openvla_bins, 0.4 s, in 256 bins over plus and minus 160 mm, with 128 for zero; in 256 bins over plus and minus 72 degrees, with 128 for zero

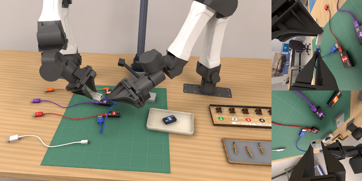R -154 13 845, 69 60 41, 46 -80 38, 24. L -93 24 826, -80 58 -14, 26 55 80, 7. Camera 610, 0 -80 -60

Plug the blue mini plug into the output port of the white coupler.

129 126 129 131 131 130 47 128 127 128 130 127 129 0
